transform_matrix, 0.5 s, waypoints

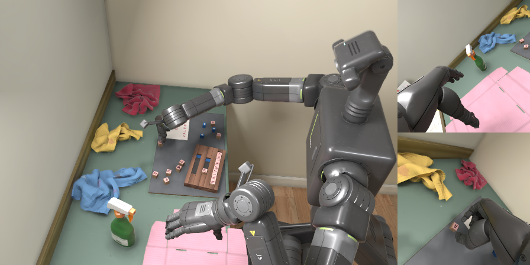R 613 -133 61, 0 1 -100, 54 -84 -1, 15, tips 15 26 124, 16 68 125, 7 43 74, -10 40 66, -21 39 59. L 377 350 275, 0 0 -100, -100 0 0, 96, tips 15 12 123, 21 -106 124, 4 -106 125, -13 -107 122, -28 -104 102. Base. Camera 337 762 1014, 10 -71 -70, -97 -22 8
right matrix: 0.844 0.537 0.001 0.613 0.537 -0.844 0.007 -0.133 0.004 -0.005 -1.000 0.061; gripper: 0.015; thumb: 0.015 0.026 0.124; index: 0.016 0.068 0.125; middle: 0.007 0.043 0.074; ring: -0.010 0.040 0.066; little: -0.021 0.039 0.059
left matrix: 0.000 -1.000 -0.002 0.377 -1.000 0.000 -0.002 0.350 0.002 0.002 -1.000 0.275; gripper: 0.096; thumb: 0.015 0.012 0.123; index: 0.021 -0.106 0.124; middle: 0.004 -0.106 0.125; ring: -0.013 -0.107 0.122; little: -0.028 -0.104 0.102
base: 0.000 0.000 0.000

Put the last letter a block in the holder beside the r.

right matrix: 0.879 0.477 0.000 0.619 0.477 -0.879 0.005 -0.136 0.002 -0.004 -1.000 0.030; index: 0.015 0.067 0.125; middle: 0.006 0.043 0.074
left matrix: 0.000 -1.000 -0.001 0.377 -1.000 0.000 -0.001 0.350 0.001 0.001 -1.000 0.276
